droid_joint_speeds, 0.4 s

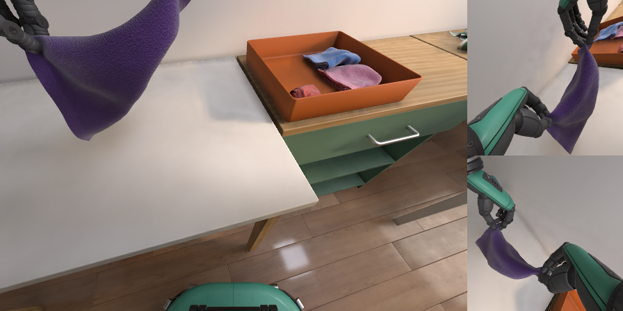R joints 141 28 -78 95 96 -72 32, 533 58 1066, 11 11 -99, 72 68 16, 0, tips 15 40 124, 16 57 125, 4 53 126, -13 48 122, -27 50 109. L joints -22 100 86 130 91 -84 46, 476 240 1012, 16 -3 -99, -98 10 -17, 1, tips 15 -40 124, 17 -58 126, 5 -55 125, -13 -50 122, -28 -51 110. Torso joints 81. Base. Head 0 32. Camera 245 0 1087, 59 0 -80, 0 -100 0

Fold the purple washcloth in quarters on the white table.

[0.06, -0.02, 0.01, 0.01, -0.03, -0.05, 0.12, 1.00, 0.000, 0.000, 0.000, 0.000, 0.000, 0.000, 0.000, 0.000, 0.000, 0.000, 0.000, 0.000, 0.000, 0.000, 0.000, 0.05, -0.02, 0.03, 0.01, 0.05, -0.05, -0.03, 1.00, 0.000, 0.000, 0.000, 0.000, 0.000, 0.000, 0.000, 0.000, 0.000, 0.000, 0.000, 0.000, 0.000, 0.000, 0.000, 0.000, 0.000, 0.000, 0.000, 0.00, 0.00]
